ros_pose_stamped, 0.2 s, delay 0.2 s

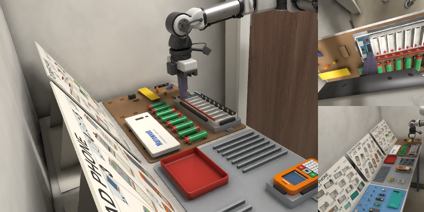R 610 -274 49, 0 0 -100, -42 91 0, 0. Base. Camera 670 556 405, 3 -90 -43, -99 2 -10
pose: {position: {x: 0.6099, y: -0.2736, z: 0.0489}, orientation: {x: -0.212, y: 0.977, z: 0.001, w: 0.002}}
gripper: {position: 0.0000}
base: {forward: 0.0000, left: 0.0000, turn_left: 0.000}

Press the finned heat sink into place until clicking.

pose: {position: {x: 0.6093, y: -0.2734, z: 0.0347}, orientation: {x: -0.213, y: 0.977, z: 0.002, w: 0.000}}
base: {forward: 0.0000, left: 0.0001, turn_left: 0.000}
